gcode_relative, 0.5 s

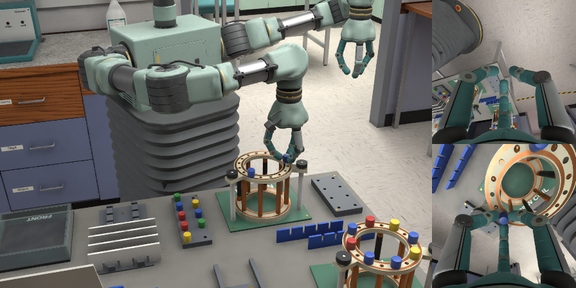R 463 93 149, 0 0 -100, -99 11 0, 18, tips 0 -19 145, 15 8 145, -14 8 145. L 361 418 269, 0 0 -100, 14 99 0, 22, tips 0 19 147, 16 -10 146, -16 -9 147. Base. Camera 1258 -588 730, -76 46 -47, 53 85 -3

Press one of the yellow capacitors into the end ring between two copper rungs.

T1 G91 G1 X0.4 Y-75.7 Z21.4 A-0.2 B0.0 C-4.4 S24.6
T1 M100 (thumb) 0.0 -0.7 1.2
T1 M100 (index) 2.9 2.3 1.0
T1 M100 (middle) -3.4 2.4 1.1
T2 G91 G1 X-0.3 Y-0.3 Z0.2 A0.0 B0.0 C0.0 S21.9
